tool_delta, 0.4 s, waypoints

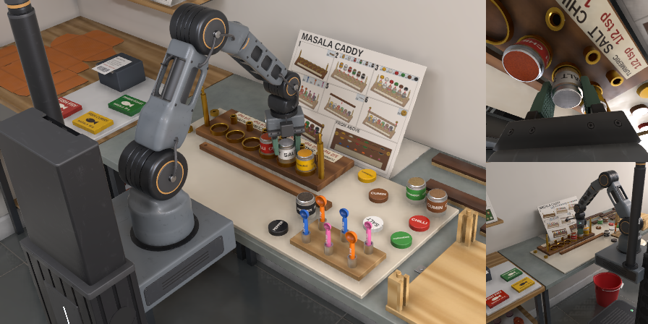R 22 1014 1604, 0 100 1, 99 0 10, 45. Base. Camera 1096, -5 55 83, 100 9 0

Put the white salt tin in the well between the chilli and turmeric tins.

R500500507500500500515 B500500500
